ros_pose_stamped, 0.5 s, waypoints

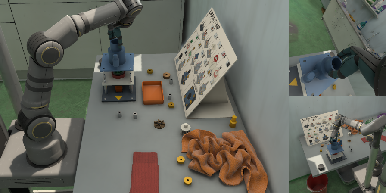R 322 301 218, 0 0 -100, -50 86 0, 41, tips 12 12 104, 18 66 105, 3 65 105. Base. Camera 410 -754 809, 1 77 -63, 100 -3 -1
pose: {position: {x: 0.3215, y: 0.3007, z: 0.2177}, orientation: {x: 0.261, y: -0.965, z: 0.001, w: 0.002}}
gripper: {position: 0.0407}
thumb: {thumb_x: 0.0122, thumb_y: 0.0121, thumb_z: 0.1043}
index: {index_x: 0.0182, index_y: 0.0659, index_z: 0.1051}
middle: {middle_x: 0.0032, middle_y: 0.0649, middle_z: 0.1053}
base: {forward: 0.0000, left: 0.0000, turn_left: 0.000}

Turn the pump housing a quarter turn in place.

pose: {position: {x: 0.3216, y: 0.3027, z: 0.2037}, orientation: {x: 0.258, y: -0.966, z: 0.001, w: -0.001}}
gripper: {position: 0.0260}
thumb: {thumb_x: 0.0128, thumb_y: 0.0293, thumb_z: 0.1012}
index: {index_x: 0.0172, index_y: 0.0543, index_z: 0.1035}
middle: {middle_x: 0.0033, middle_y: 0.0579, middle_z: 0.1038}
